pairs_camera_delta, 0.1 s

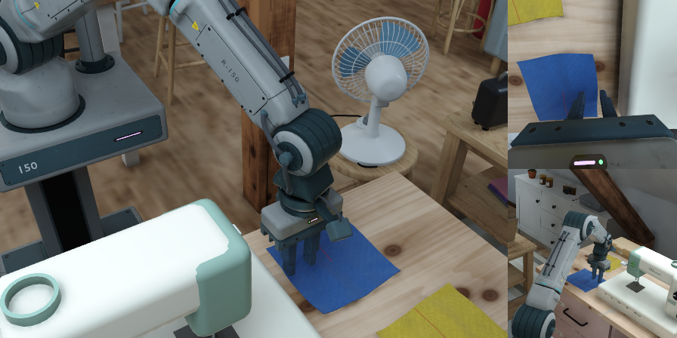R 69 139 819, 1 78 63, -85 34 -41, 27. Camera 1428, -1 -78 -62

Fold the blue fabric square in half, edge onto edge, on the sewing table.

position x=-2 y=+6 z=+6
